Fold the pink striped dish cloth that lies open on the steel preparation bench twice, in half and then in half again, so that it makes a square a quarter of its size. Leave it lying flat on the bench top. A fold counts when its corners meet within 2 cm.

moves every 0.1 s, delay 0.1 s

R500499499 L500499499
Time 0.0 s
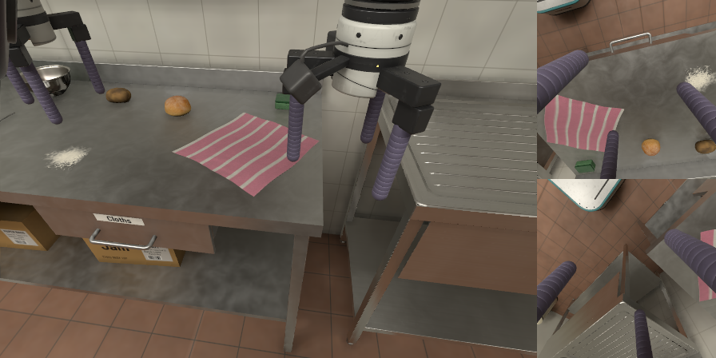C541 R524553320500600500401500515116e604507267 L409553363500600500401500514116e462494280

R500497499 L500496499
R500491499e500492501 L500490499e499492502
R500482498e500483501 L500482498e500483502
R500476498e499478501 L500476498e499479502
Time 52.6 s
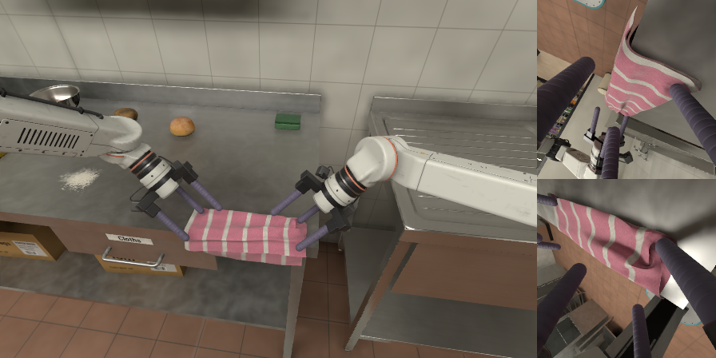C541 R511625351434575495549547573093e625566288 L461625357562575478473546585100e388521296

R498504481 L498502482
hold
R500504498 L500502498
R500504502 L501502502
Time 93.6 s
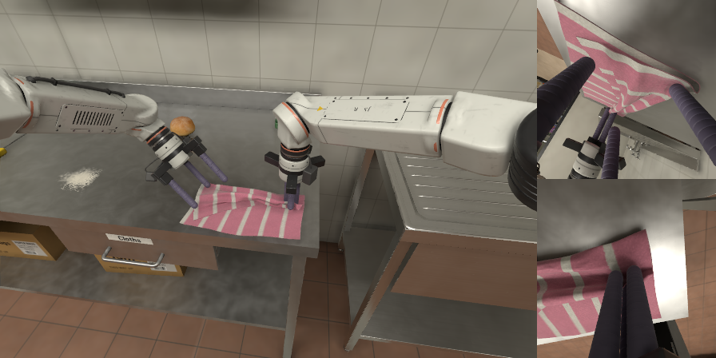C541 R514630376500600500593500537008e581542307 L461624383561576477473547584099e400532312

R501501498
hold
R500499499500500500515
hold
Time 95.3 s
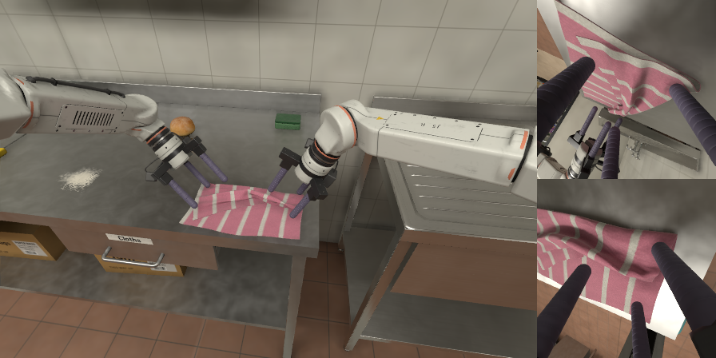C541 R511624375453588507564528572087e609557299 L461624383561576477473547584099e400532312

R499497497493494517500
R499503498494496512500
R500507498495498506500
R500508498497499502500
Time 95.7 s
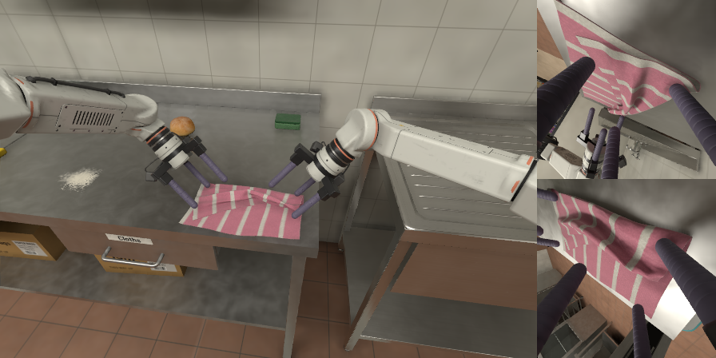C541 R510624374435576495550547573093e611567299 L461624383561576477473547584099e400532312

R499505499
hold
hold
R499503490499500500500 L499502489e500498499
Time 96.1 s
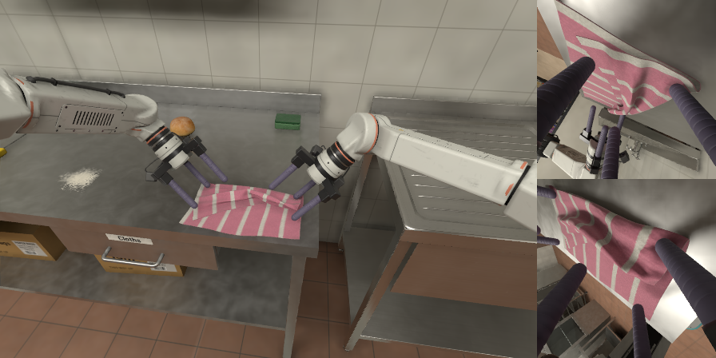C541 R510625374434575494549549573092e611568300 L461624383561576477473547584099e400532313

R498503482 L498502480e495494493
R498503476 L497502474e491493490
R497503473 L497502471e490493489
R496503473 L496502471e490493488
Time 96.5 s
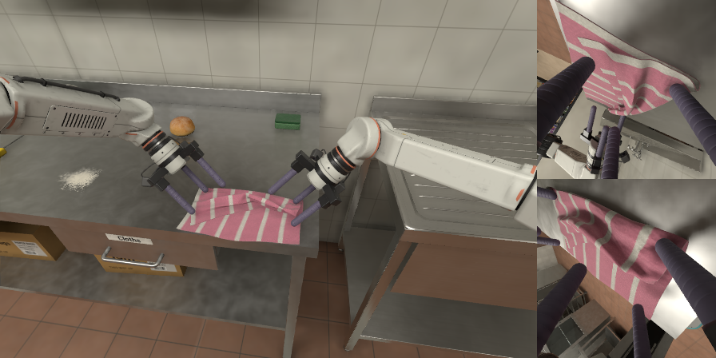C541 R510625367434575494549548573092e616567296 L460625376561576477473547584100e396527307

R496503473 L496502471e490494488
R497503473 L496502472e490494488
R497503474 L497502471e491494489
R497503473 L496502471e491495488
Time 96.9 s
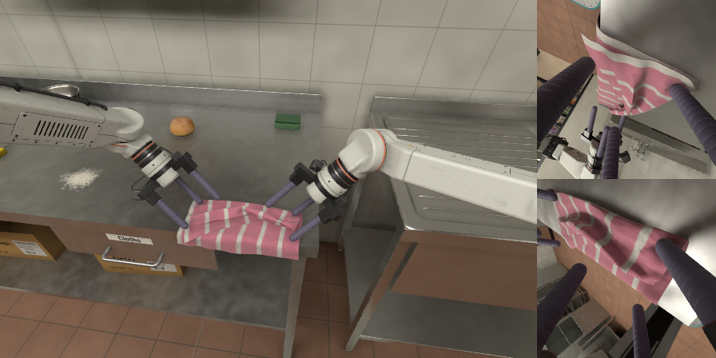C541 R508625356434575494549548573092e621567292 L458625364561576477473547584100e390523299

R497503473 L496503471498500500500e491495487
R496503473 L497502471
R496503474 L497502471
R497503476 L497503475
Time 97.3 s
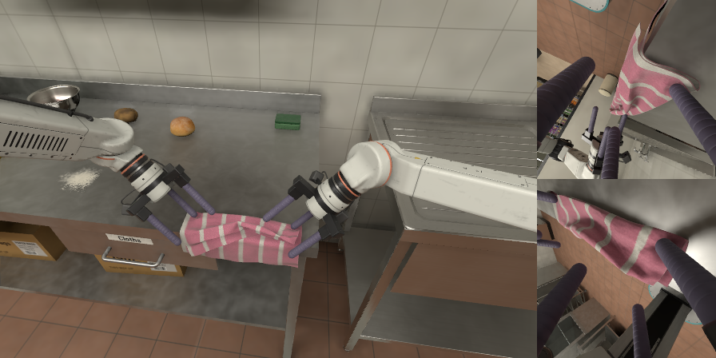C541 R506625346434575495549548573092e625566288 L457625353562576477473547584100e385520292

R498503480e503496496 L497503479
R498503488e502498498 L498503486
R499503494
hold
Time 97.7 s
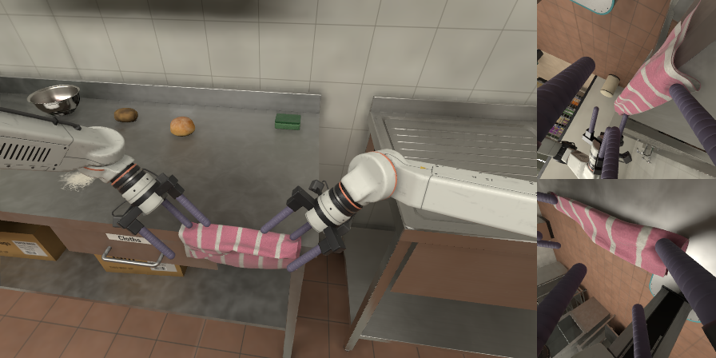C541 R506625340434575495549548573092e627565287 L456625347561576478473547584099e383519288

hold
hold
hold
hold
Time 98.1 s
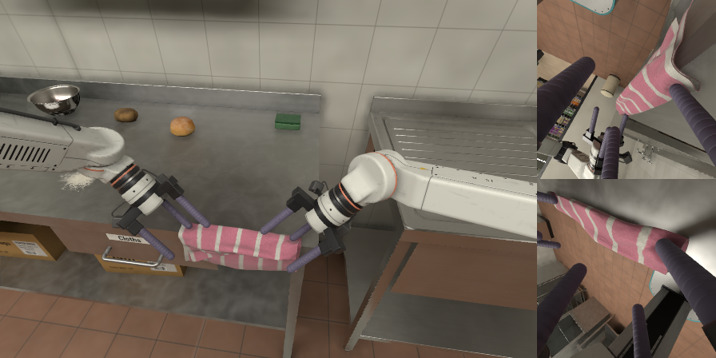C541 R506625340434575494549548573092e627565287 L456625347561576477473547584099e383518288

hold
hold
hold
hold
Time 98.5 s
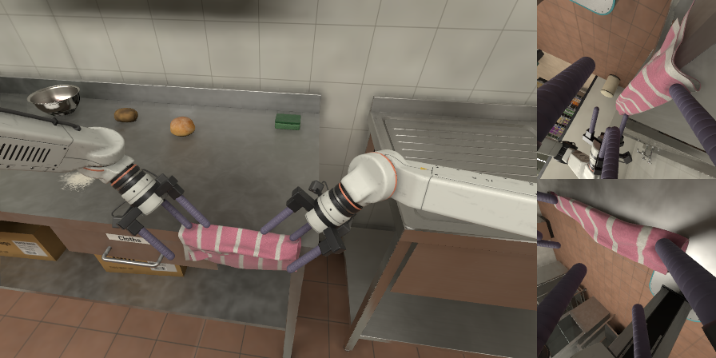C541 R506625340434575494549548573092e627565287 L456625347561576477473547584099e383518288

hold
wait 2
R501503497501499502500
R502504496503497504500
R502504496504496505500
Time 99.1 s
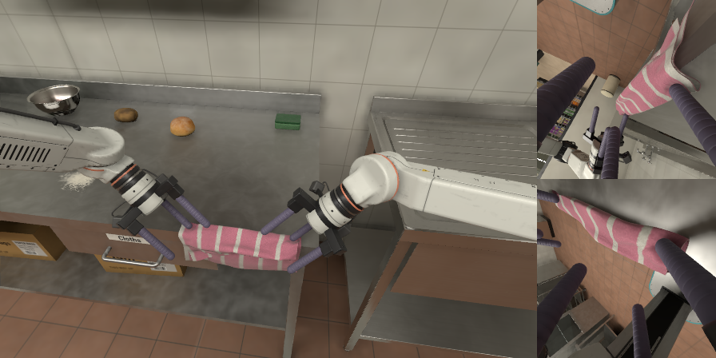C541 R506625339432573495546547576092e628566285 L456625347561576477473547584099e384518288

R503504496506496505500
R503505496507496506500
R503505496508495507500
R503506496510495508500
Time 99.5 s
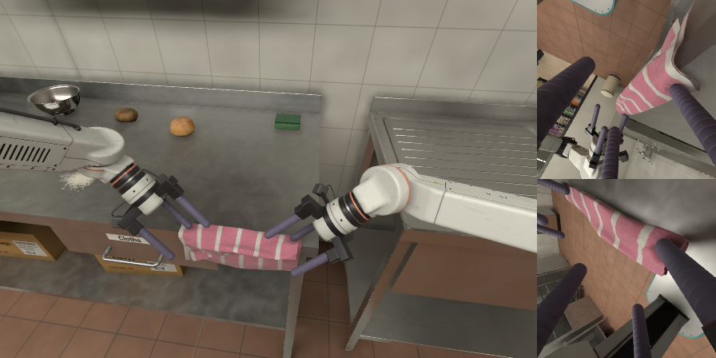C541 R507626338426567499536541584092e633571280 L456625347561576477473547584099e383519289

R503506496511495508500
R503507496511495507500
R503508496512496507500
R503508497514496508500
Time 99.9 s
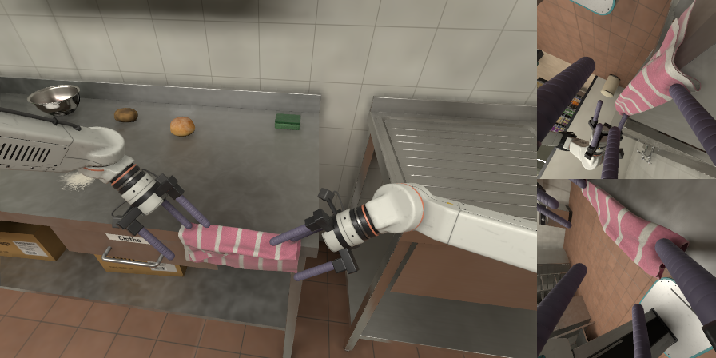C541 R509628337419558506526527593092e637579274 L456625347561576477473547584099e383519289

R503509497514496507500
R502509498514497506500
R502509498514497506500
R501509499514498506500
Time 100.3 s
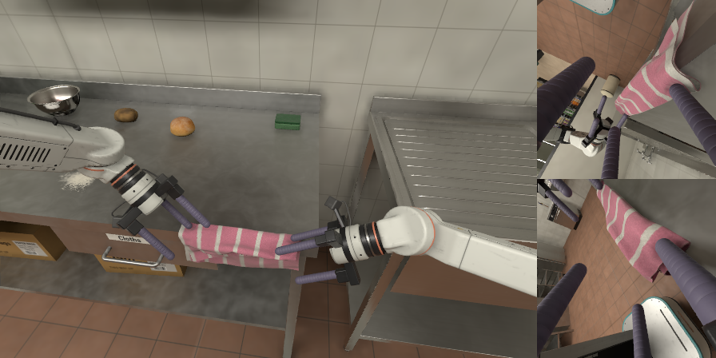C541 R510630337413547514519506598093e641586267 L456625347561576477473547584099e383519289

R501509500514499505497
R500509499513499505500
R500509499513499504500
R500509500512499503500
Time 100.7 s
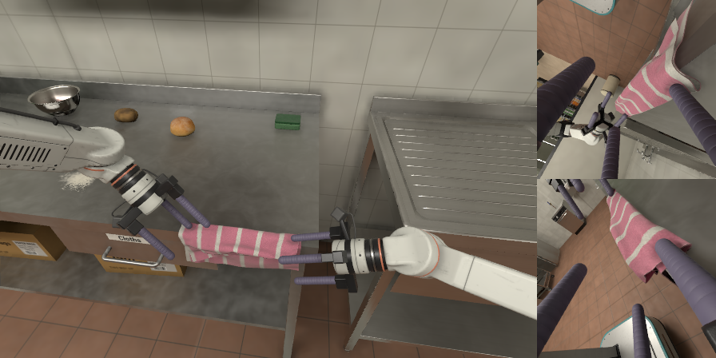C541 R510633337409536522517484597090e642594261 L456625347561576477473547584099e383519289

R500508500510500503500
R500507500508500502500
R499507500506500501500
R499505500503501501500
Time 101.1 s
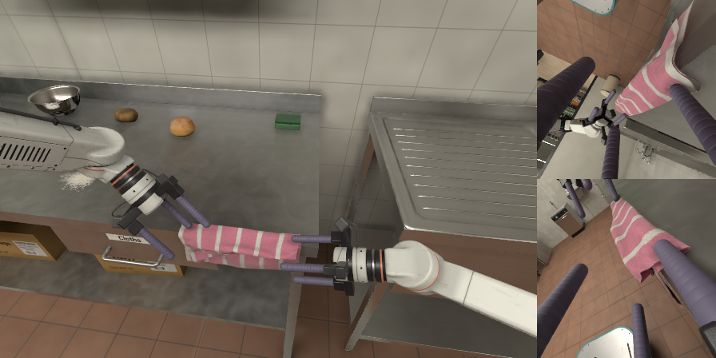C541 R510635337408529526517470594090e642600257 L456625347561576477473547584099e383519289

hold
hold
R500504500501500500500
R500506500504500501500
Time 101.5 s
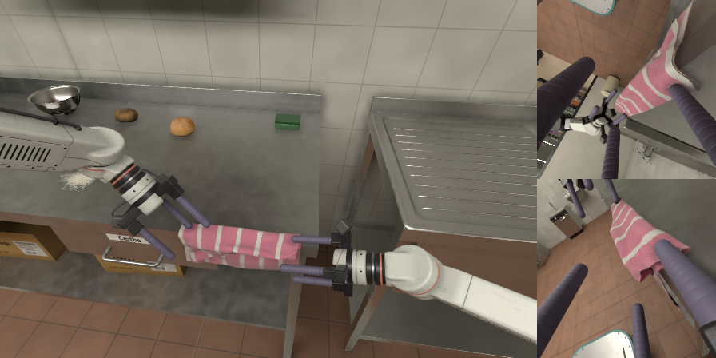C541 R510635338408528528518467593090e642602256 L456625347561576477473547584099e384519289

R500507501507500501500
R500507502508501501500
R499507502509501502500
R499508502510501502500
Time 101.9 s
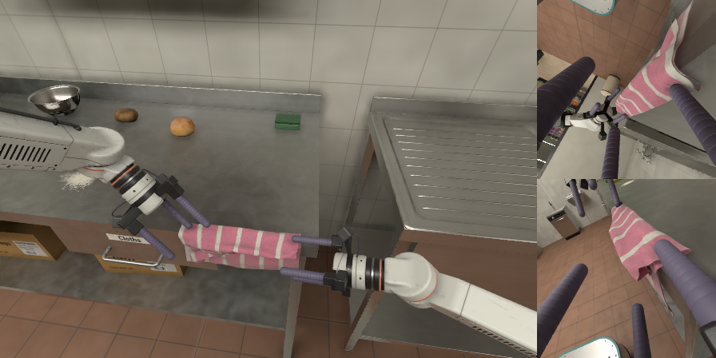C541 R510637338408521532519454586090e641609253 L456625347561576477473547584099e384519289

R499508502510501502500
R499507502509502501500
R499507502508502501500
R499506502506501501500
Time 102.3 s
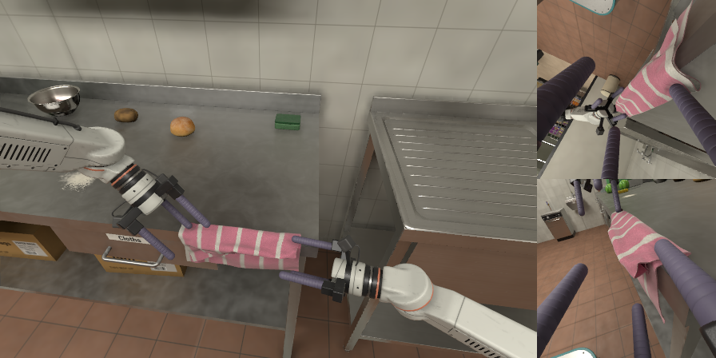C541 R510638340408513536522440577090e638618248 L456625347561576477473547584099e384519289

R500505501502501500500
hold
hold
R499501498491500502500
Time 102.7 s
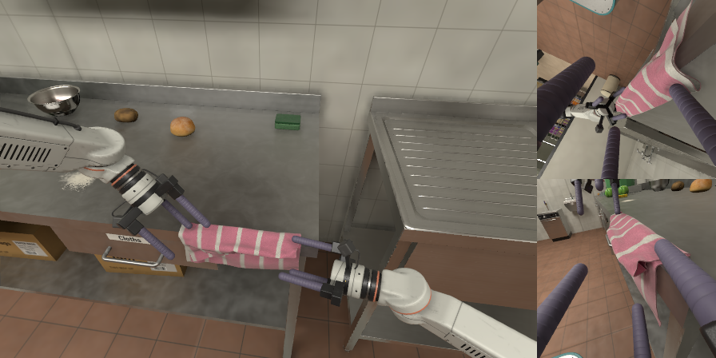C541 R510639340408511538523437574090e637620247 L456625347561576477473547584099e384519289

R499498497484501504497
R499496497481501505500
R499496497480501505500
R499496498480501504500
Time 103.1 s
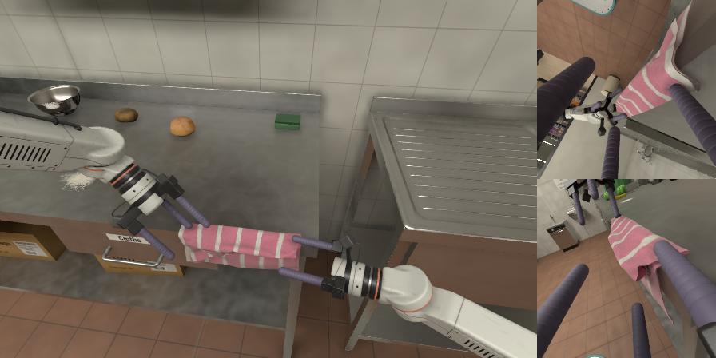C541 R509636339408513536528458586088e639615249 L456625347561576477473547584099e384519289

R499496499480501504500
R499495499480501505500e504482511
R500495499480501505497
R500495500481501504497
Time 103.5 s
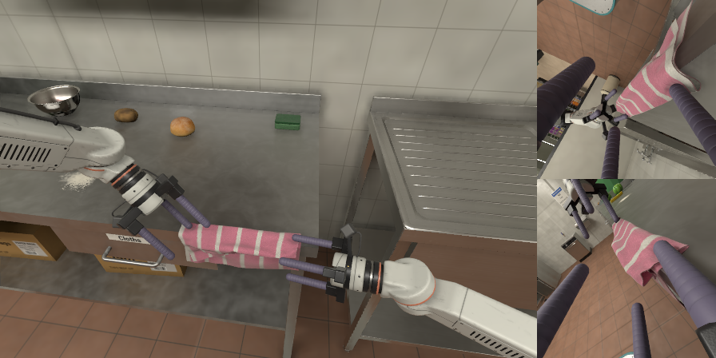C541 R509632339407515534531485594087e641608253 L456625347561576477473547584099e384519289

R500496501481501504500
R499496501480502504500
R500495501480502504500
R500496502480501504500
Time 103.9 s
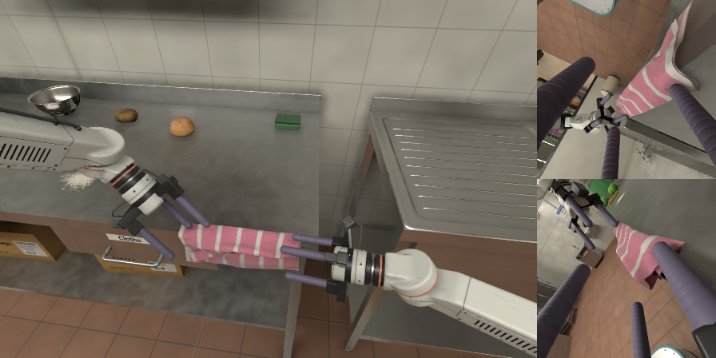C541 R509629340407517532534511593084e642602256 L456625347561576477473547584099e384519289

R500496503481502504500
R500496503481502503500
R500497504480502503492
R500498505482504503500
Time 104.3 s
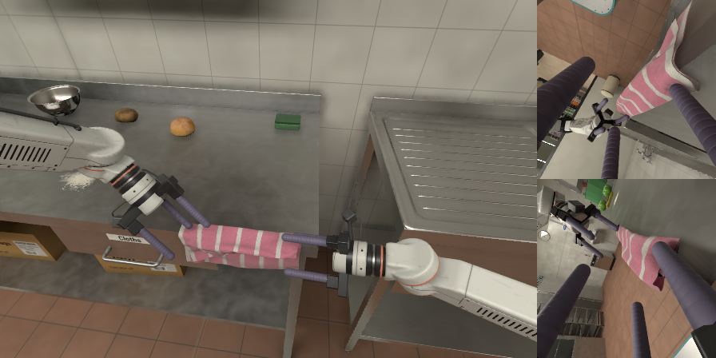C541 R509626341406520529535537586084e642597260 L456625347561576477473547584099e384519289

R500500506483506503485e499493506
R500500507484507503500
R500499507485507504494
R500501508485508504500
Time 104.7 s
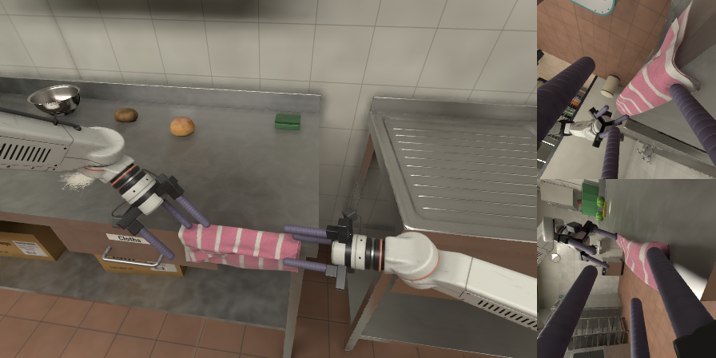C541 R509625345408521534540557572061e642593262 L456625347561576477473547584099e383519289

R500500507485507504493e499492506
R501502507485507504500e499491506
R501501506487508503490e499492505
R501504506492510501500e500488505
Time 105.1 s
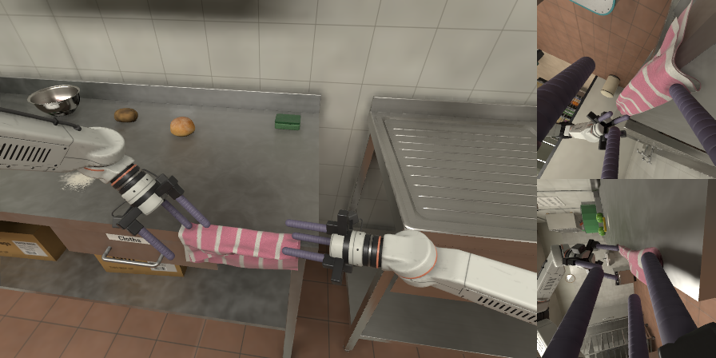C541 R510625348411524540543572554043e642590263 L456625347561576477473547584099e383519289

R500504505499512500490
R501505504501513500500
R502504503503512499500e495474513
R501505501507507494500e495479512
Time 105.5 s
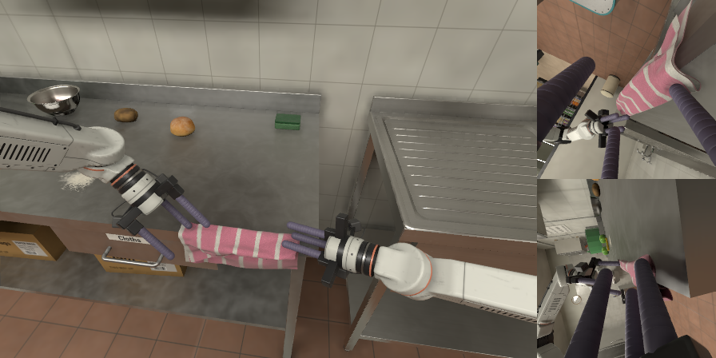C541 R510626350420523555552572546032e641580267 L456625347561576477473547584099e384519289

R500506498510502491500
R500507497512499490500
R500507497513498490497
R500507498513498490500
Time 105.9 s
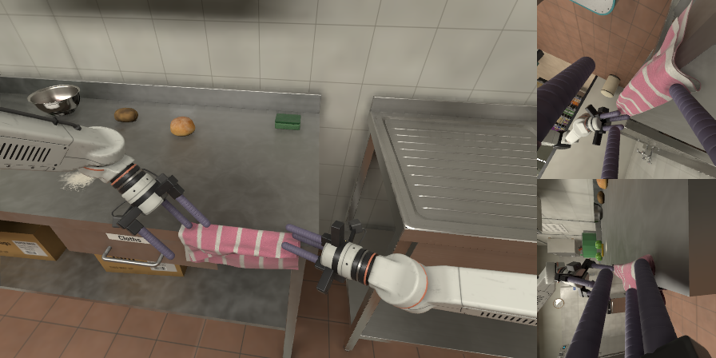C541 R510627349423522560561554558032e640575270 L456624347561576477473547584099e384518289

R500508498514499490500
R500508498514499490500
R499507497513498490500
R499507497512498490500
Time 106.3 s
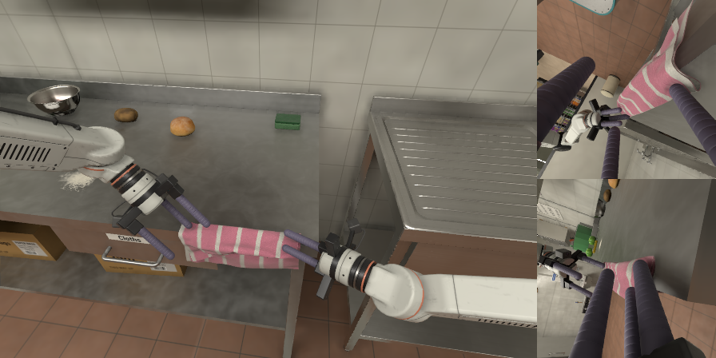C541 R510628349425519563565530569028e638574272 L456624347561576477473547584099e384518289

R499507497512499490500e495499507
R499507498513499490500
R499507497513499489504
R499508497513499488500
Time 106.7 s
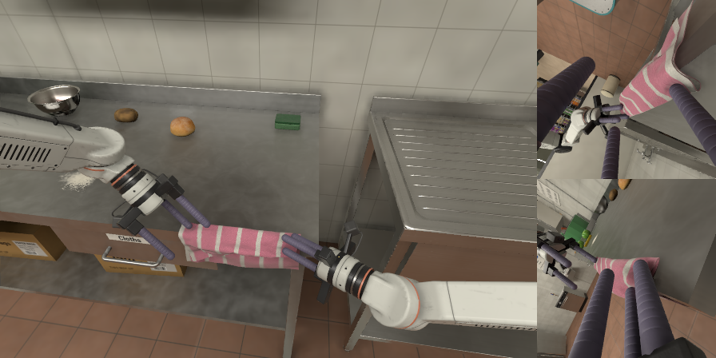C541 R509630348426517565567504574029e636572275 L456625347561576477473547584099e383519289

R499508497513499488507
R499508497513499489500
R499508498513499489507
R499509497513499488500
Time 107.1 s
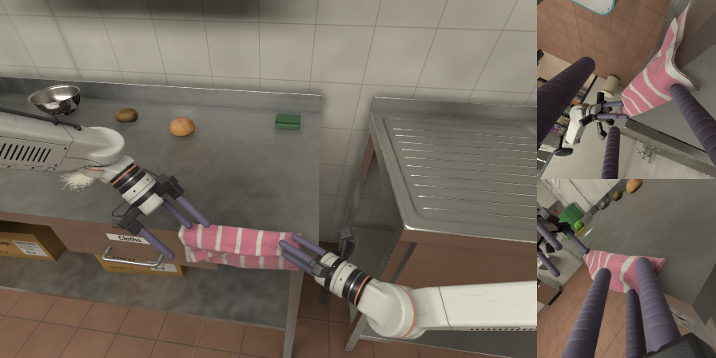C541 R508632347428514568564476573043e634571279 L456625347561576477473547584099e384519289

R499509497513500488509
R498509496512500489500
R497509496511500490510
R497509496510500490500
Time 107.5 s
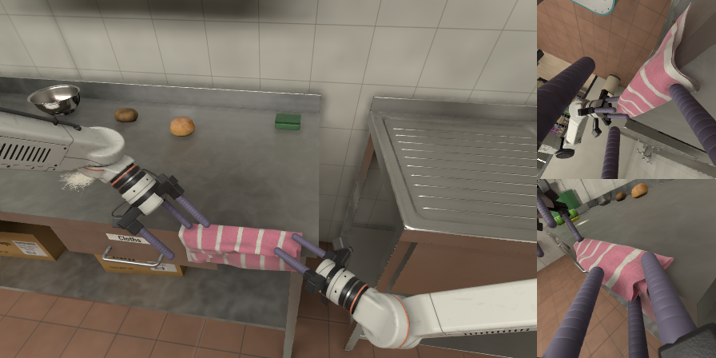C541 R508635346430512570558452566063e630570283 L456625347561576477473547584099e384518289

R498508497509500492500
R498506497504500495500
hold
R499504498
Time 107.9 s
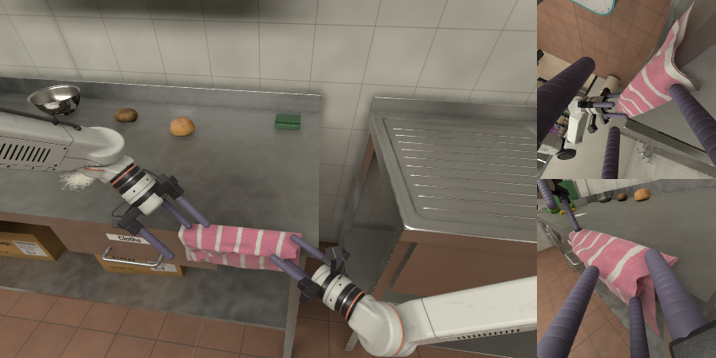C541 R507636345431511572554441560063e628570286 L456625347561576477473547584099e384518289

hold
hold
hold
hold
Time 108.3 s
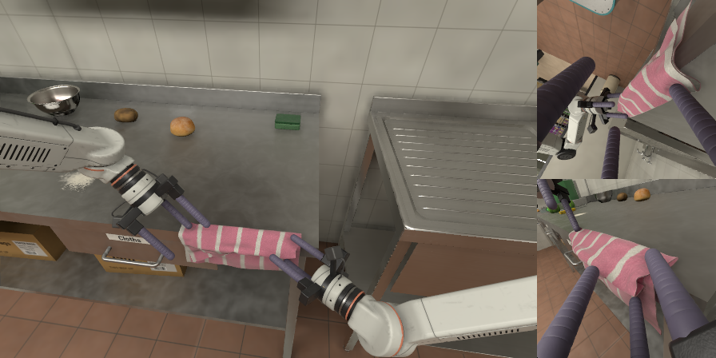C541 R507636345431511572554441560063e628570286 L456625347561576477473547584099e383519289

hold
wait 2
R499504498498500500497
R499504498498500500508
R499504498498500500510
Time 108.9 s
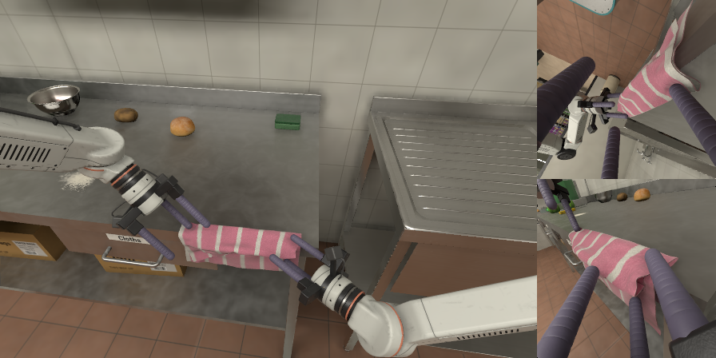C541 R507636345432511572554441560062e628571286 L456625347561576477473547584099e383519289

hold
R500502499499499500491
hold
hold
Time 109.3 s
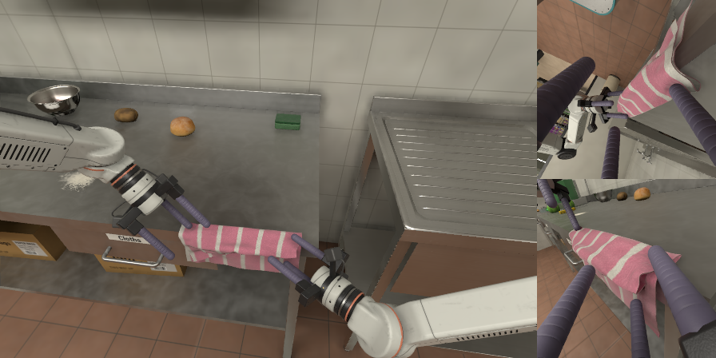C541 R507637345431511572553441561072e628571286 L456625347561576477473547584099e384518289

hold
hold
hold
hold
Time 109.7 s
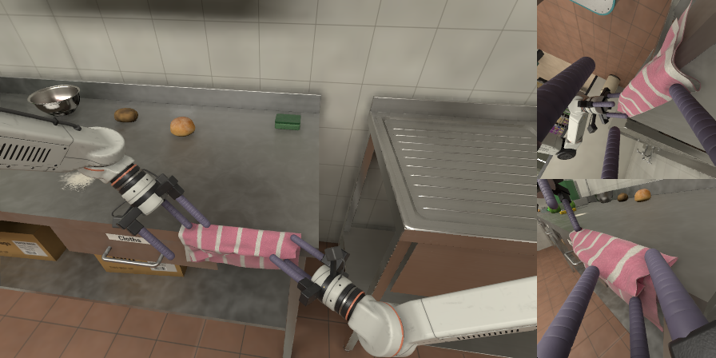C541 R507636345431510572554441560063e628571286 L456625347561576477473547584099e384519289

hold
hold
hold
R501503497496493499497
R502503496495487497500
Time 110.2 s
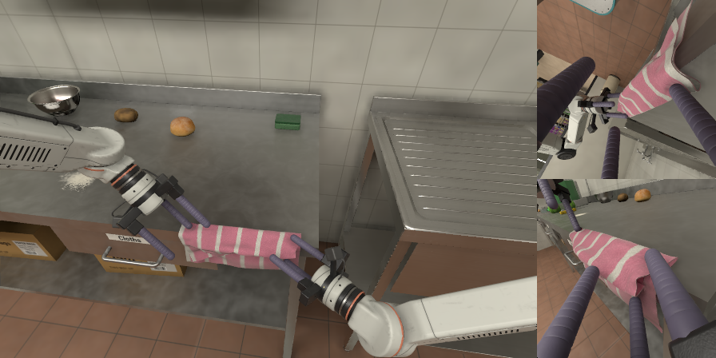C541 R507636345430511571553441561063e629569285 L456625347561576477473547584099e384519289

R504503496494485496496
R504503496494485497500
R503503496494486497500e499481497
R503503497494487496500e491475504
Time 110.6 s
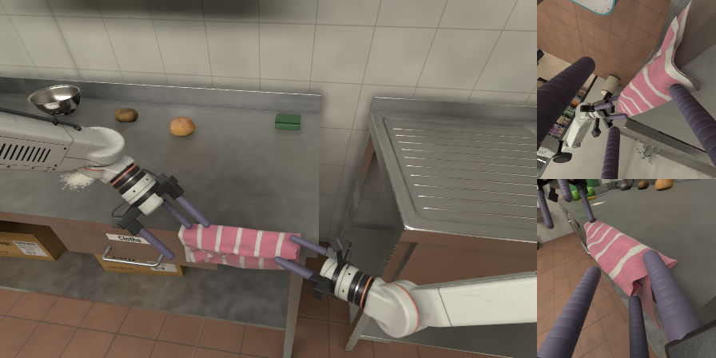C541 R509636344417517553536443574060e631561281 L456625347561576477473547584099e383519289

R503503497493488496500e488473506
R503503497493488497500
R504503498492488497492e478470513
R503502499492490496500e474467514
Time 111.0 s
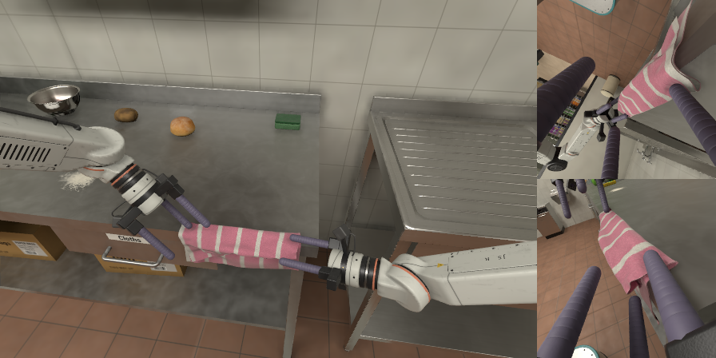C541 R510635343410524536519447583060e625549284 L456624347561576477473547584099e383518289

R503502500492492495487
R502502499492494495500
R502503500491495494494
R502502501491496494500
